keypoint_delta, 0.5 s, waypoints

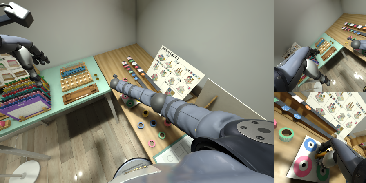R -40 687 494, 0 100 -1, 92 0 39, 15, tips 11 29 124, 25 59 125, 7 59 125, -10 42 56, -22 42 51. L -307 232 265, 0 100 0, 34 0 -94, 96, tips 15 12 123, 21 -106 124, 4 -106 125, -13 -107 122, -28 -104 102. Base. Head -20 52. Camera 728, 0 79 62, 100 0 0

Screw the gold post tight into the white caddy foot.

R499499502492501507506501492t500497500i500503500m500502500r500500500l500500500 L500501502500499499500499499 B500500500 E501500
